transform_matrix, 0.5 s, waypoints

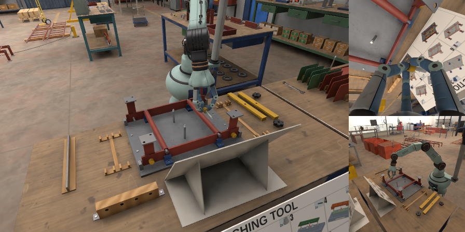R 579 -251 232, 26 -1 -97, 97 1 26, 8, tips 0 -3 144, 16 6 145, -15 6 146. Base. Camera 1161 -590 676, -76 28 -58, 37 93 -4
matrix: -0.007 0.965 0.262 0.579 1.000 0.008 -0.005 -0.251 -0.007 0.262 -0.965 0.232; gripper: 0.008; thumb: 0.000 -0.003 0.144; index: 0.016 0.006 0.145; middle: -0.015 0.006 0.146
base: 0.000 0.000 0.000

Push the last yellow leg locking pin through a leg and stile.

matrix: -0.007 0.965 0.263 0.579 1.000 0.008 -0.005 -0.252 -0.007 0.263 -0.965 0.232; gripper: 0.000; thumb: 0.000 0.003 0.141; index: -0.002 0.002 0.136; middle: 0.004 0.001 0.136
base: -0.005 0.040 0.001
